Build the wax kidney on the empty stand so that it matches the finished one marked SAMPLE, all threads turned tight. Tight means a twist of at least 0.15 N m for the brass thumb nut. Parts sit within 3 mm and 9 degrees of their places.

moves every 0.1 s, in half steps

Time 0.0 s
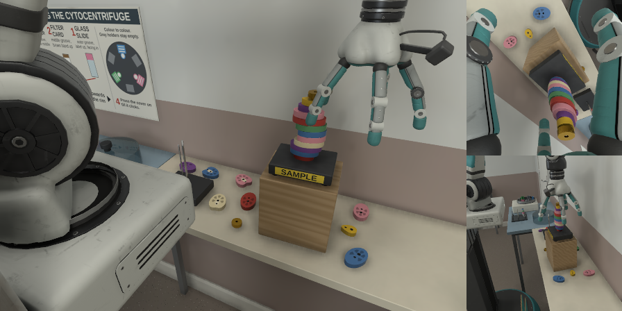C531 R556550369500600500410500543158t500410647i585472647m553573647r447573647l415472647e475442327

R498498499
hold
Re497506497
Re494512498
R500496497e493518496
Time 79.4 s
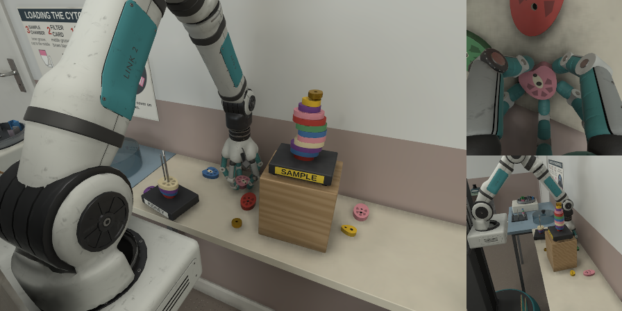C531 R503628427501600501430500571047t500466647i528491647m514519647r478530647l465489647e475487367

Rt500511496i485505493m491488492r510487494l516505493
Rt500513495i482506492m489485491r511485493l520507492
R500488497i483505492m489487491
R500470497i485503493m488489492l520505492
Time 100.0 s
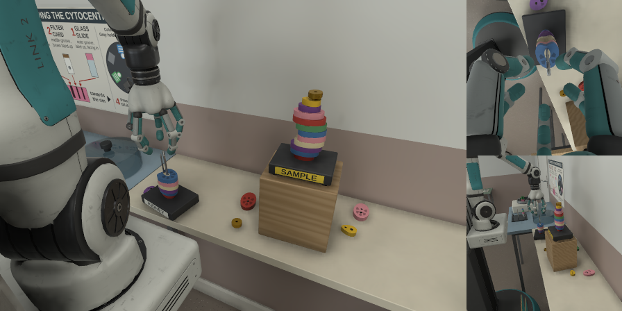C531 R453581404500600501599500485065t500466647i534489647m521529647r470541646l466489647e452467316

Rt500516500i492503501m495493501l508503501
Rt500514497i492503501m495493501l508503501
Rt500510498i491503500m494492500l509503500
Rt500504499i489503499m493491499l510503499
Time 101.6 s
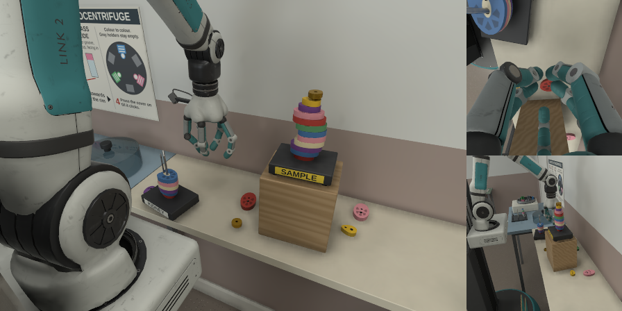C531 R484593414494600502598505519044t500484647i516495647m510514647r466546646l484495647e458469334

R599562523503460503500
R596562523503460503500
R593560520502462504500
R587558518502464504500
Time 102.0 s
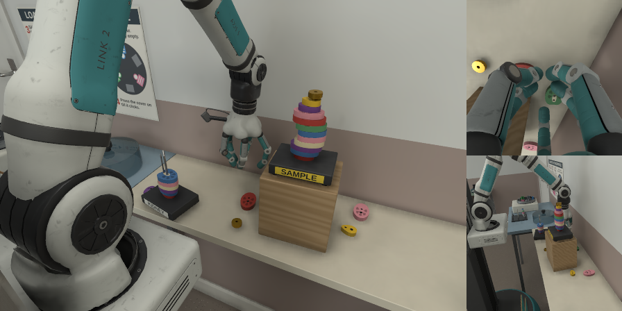C531 R505606419490600501588508547044t500484647i516495647m510514647r466546646l484495647e471476350

R567556514502474501500
R543554508502482501500
R522542502
R510528501501496498500
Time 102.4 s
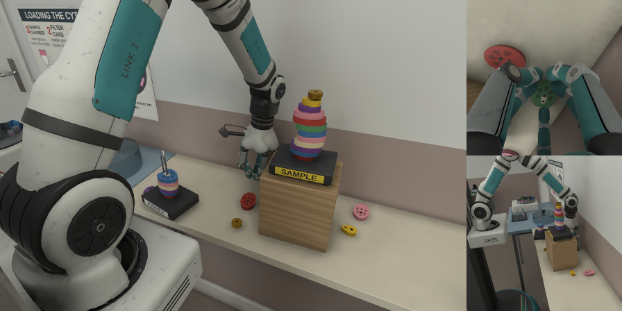C531 R513617421489599500582509556044t500484647i516495647m510514647r466546646l484495647e480484359

R501512498
hold
hold
hold
hold
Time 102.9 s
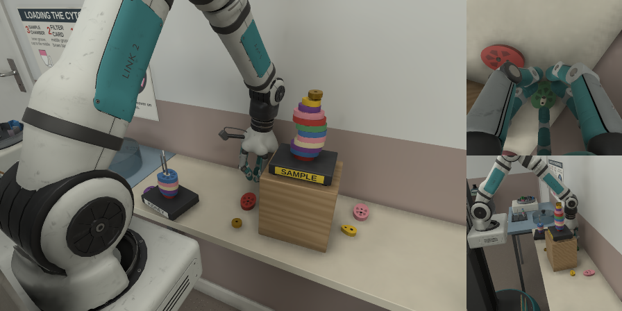C531 R513618421489599500582509557044t500484647i516495647m510514647r466546646l484495647e480484359

R498512499
R498526499
R500530497
R501524498
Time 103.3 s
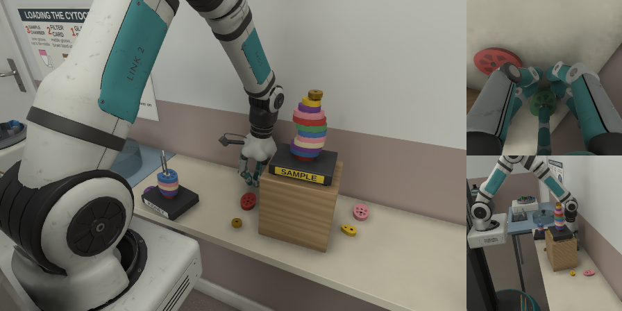C531 R513623421489599500582509557044t500484647i516495647m510514647r466546646l484495647e482486362

R500512497
R497504497r500501501
R488504498r500503502
R477504502r501503503
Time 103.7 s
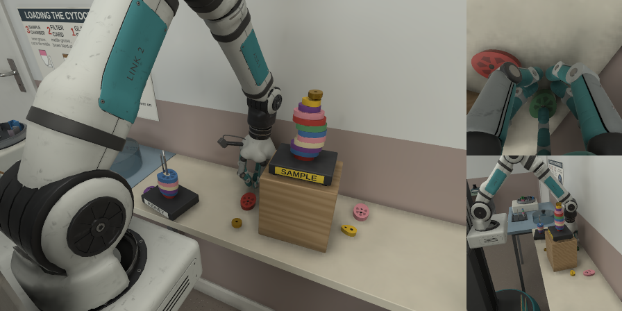C531 R512624421491600501582507557046t500484647i516495647m510514647r464548646l484495647e481486362

R465504502r503502503
R452506501r507498503
R446506502r511492501
R445508503r514487499
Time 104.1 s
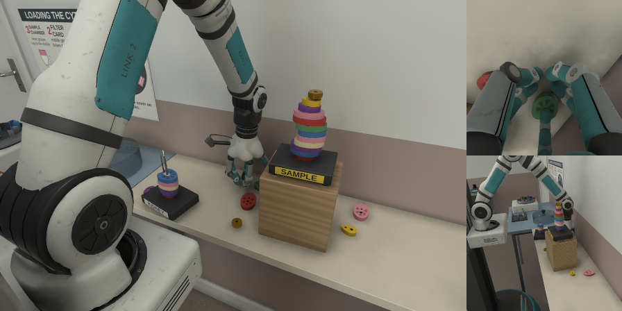C531 R504623422492600501582506557049t500484647i516495647m510514647r464553648l484495647e477485362

R448508506r512487499
R454506506
R465504505r506494500
R476504504
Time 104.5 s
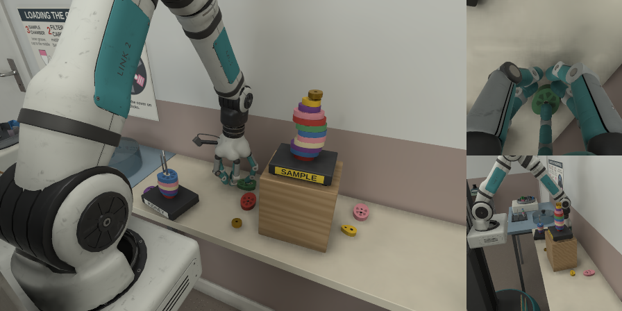C531 R495624425491600501582507557039t500484647i516495647m510514647r473542647l484495647e473484363

R486504501
R494500498
R498488496
R498474496
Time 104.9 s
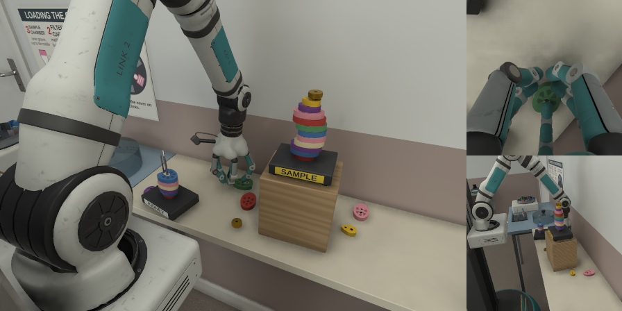C531 R493622425490600500582508557037t500484647i516495647m510514647r476540647l484495647e473484363

R500468497
R501472498
R501484498
hold
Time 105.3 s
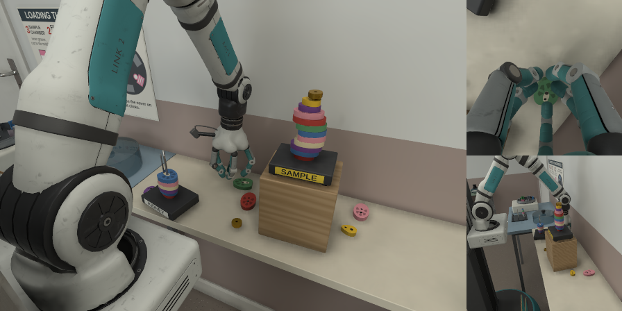C531 R493618425489599500582508557037t500484647i516495647m510514647r476540647l484495647e471482360

hold
R504490498500496500500t500495500i505499500m503504500r507485501l495499500
R510482498500488497500t500491500i508497500m505507500r509480500l492497500
R518482497500476494500t500489500i511497500m506509500r506486499l489497500
R525490498501466493500t500489500i511496500m507509500r500497498l489496500
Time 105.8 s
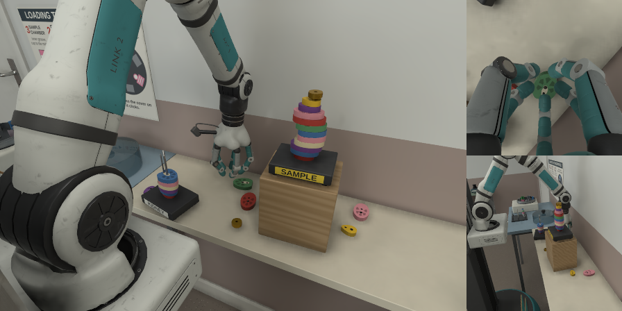C531 R495616425491600500578507562035t500477647i521493646m513518647r482526648l479493646e471481359

R528496498502462491500t500489500i511496500m507509500r496505499l489496500
R528498498502462491500t500489500i511496500m507510500r494508500l489496500
R528500500502466491500t500489500i511496500m507510500r493509500l489496500
R527502502504470493500r495506500
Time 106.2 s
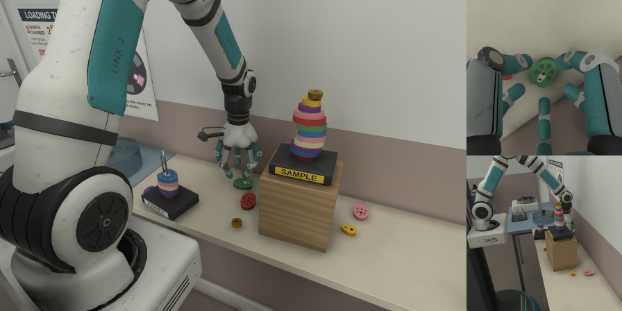C531 R501615425498600499556502583060t500462647i536488646m522530647r478531647l465488646e472481359

R519506503501480496500l495499500
R510510501501490498500
R504508501i501500500
hold
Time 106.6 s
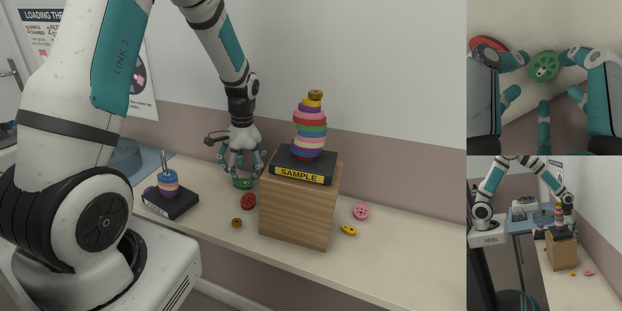C531 R504617426500600500548500588068t500458647i540487646m525534647r475534647l460487646e473482360

hold
hold
R500512497
R500526497
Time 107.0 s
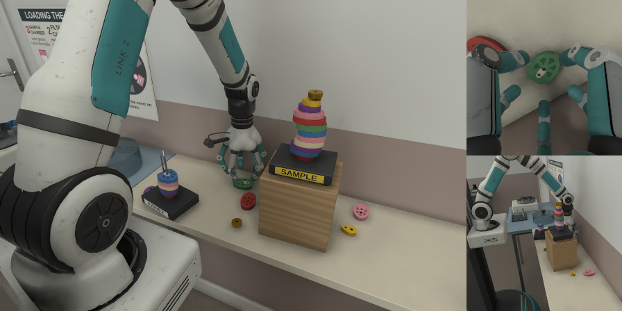C531 R504619426500600500548500588069t500458647i540487646m525534647r475534647l460487646e474483361

R500538497
R500540497
R500534497
R500522497
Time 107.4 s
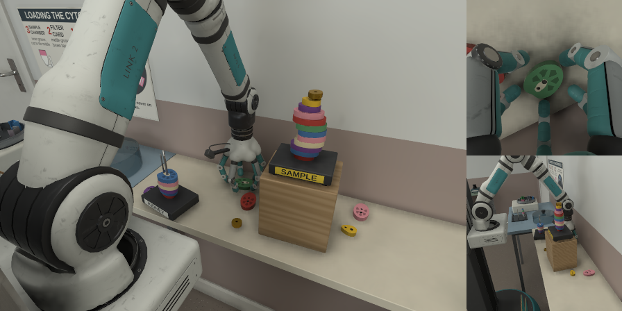C531 R504627425500600500548500588069t500458647i540487646m525534647r475534647l460487646e476486365

hold
hold
hold
R501500498t500504500i497501500m498497500r502497500l503501500
Rt500505500i496502500m497495500r503496500l505501500
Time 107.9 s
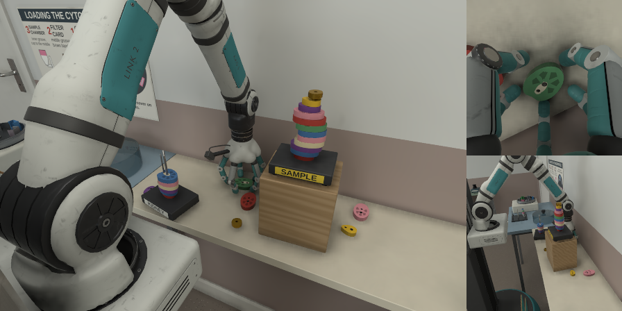C531 R504628425500600500548500588067t500459647i540487646m525534647r475534647l460487646e476487366

Rt500505500i496502500r503496500
Rt500505500i496501500m497496500r503496500l505501500
Rt500505500i496501500m497496500r503496500l504502500
Rt500505500i495501500m497496500r503496500l505502500
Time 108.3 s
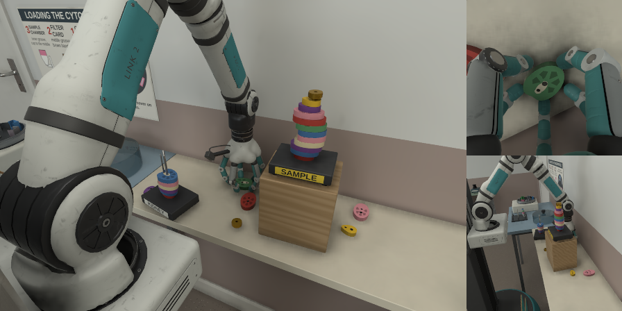C531 R504628426500600500548500588055t500465647i536488647m521529647r479529647l465488647e476487366

Rt500505500i501500500m497496500r500500499l499500500
Rt500505500i501500500m497496500r500500499
Rt500505500m497496500
Rt500505500m496496500
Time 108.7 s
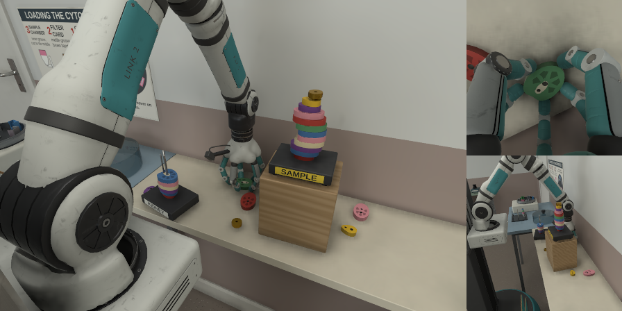C531 R504628426500600500548500588048t500471647i537488647m518524647r479530646l465488647e476487366

Rt500502499i498501499m499498499l502501499
Rt500506497i491503497m495493496r505492497l509503497
Rt500511494i484505494m491487492r510487494l516505494
Rt500513494i482506493m489484491r512484493l518506493
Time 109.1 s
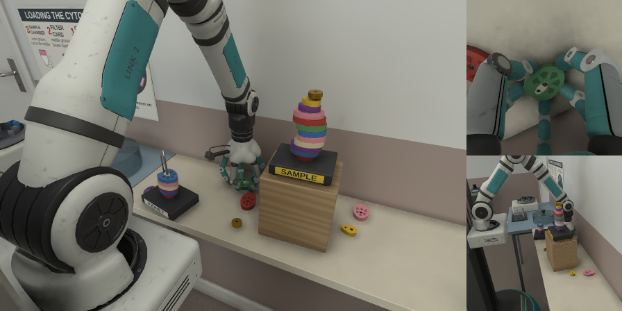C531 R504628426500600500548500588045t500473646i534489646m517523646r480529646l467489646e476487366

R500488497
R500470497r510485493
R501460498
R501462498
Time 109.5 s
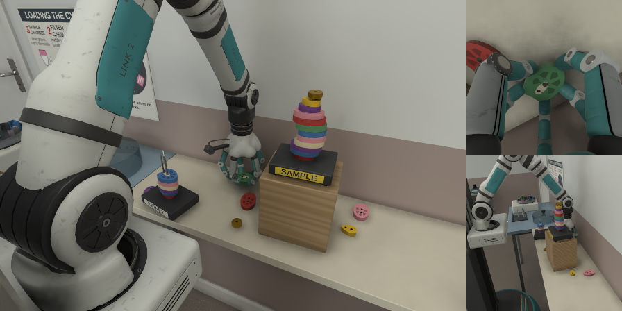C531 R504622425500600500548500588045t500473646i534489646m517523646r480529646l467489646e475485363

R501474498
R501486498
hold
hold
Rl516507493
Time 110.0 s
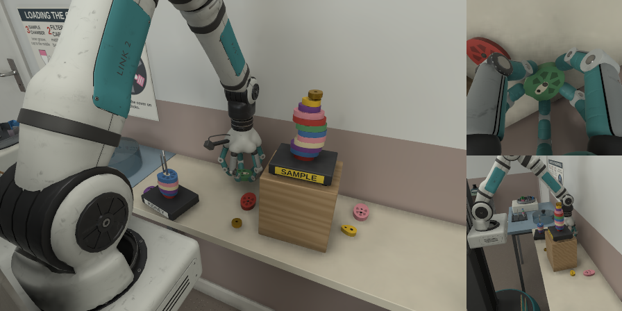C531 R504620426500600500548500588045t500473646i534489646m517523646r480529646l467489646e474483362

R498490496500498500500
R494472495500492500500
R483454489500478500500
R470442480500458500500
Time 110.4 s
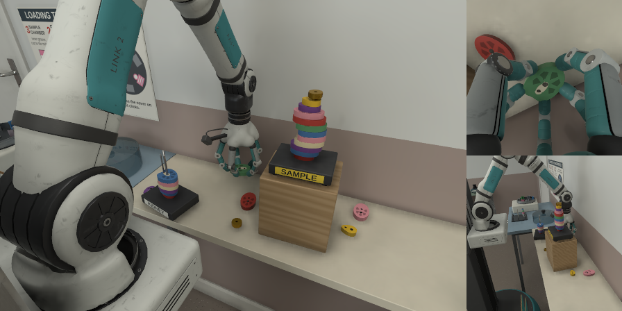C531 R502613424500600500537500593045t500473646i534489646m517523646r480529646l467489646e472481358

R458440472500438500500
R450444469500424500500
R449448470500418500500
R449450473500416500500
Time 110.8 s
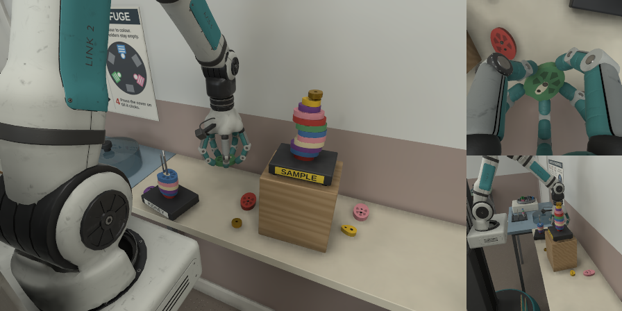C531 R491601418500600500481500598045t500473646i534489646m517523646r480529646l467489646e464473347

R451450477499414502500
R451450480499412502500
R453452481500412500500
R451454477500412500500
